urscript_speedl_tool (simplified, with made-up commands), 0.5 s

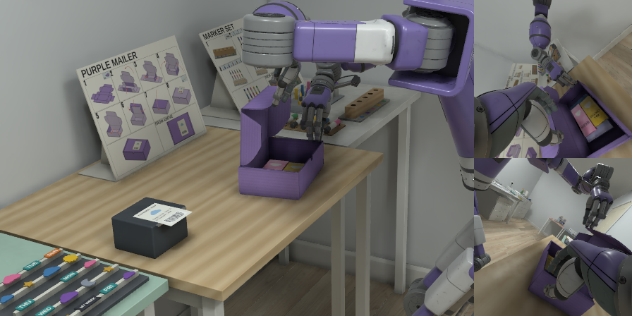R 173 693 1944, -14 94 -32, -35 -35 -87, 26, tips 15 26 124, 24 67 125, 6 67 125, -10 40 66. L 73 539 1793, -35 93 5, -30 -6 -95, 40, tips 15 -20 124, 24 -74 125, 7 -75 126, -10 -40 66. Base. Camera 1548, -2 36 93, 100 5 0

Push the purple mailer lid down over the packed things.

right: speedl(in_tool([0.000, 0.000, 0.000, 0.00, 0.00, 0.00]), a=5)
right: rq_move(189)
right: set_thumb([0.000, 0.000, 0.000])
right: set_index([0.000, 0.000, 0.002])
right: set_middle([0.000, 0.000, 0.000])
right: set_ring([0.000, 0.000, 0.000])
left: speedl(in_tool([-0.027, 0.027, -0.084, 0.31, 0.40, -0.03]), a=5)
left: rq_move(148)
left: set_thumb([0.000, 0.000, 0.000])
left: set_index([0.000, 0.000, 0.000])
left: set_middle([-0.003, 0.000, -0.003])
left: set_ring([0.000, 0.000, 0.000])
set_base([0.000, 0.000, 0.000])
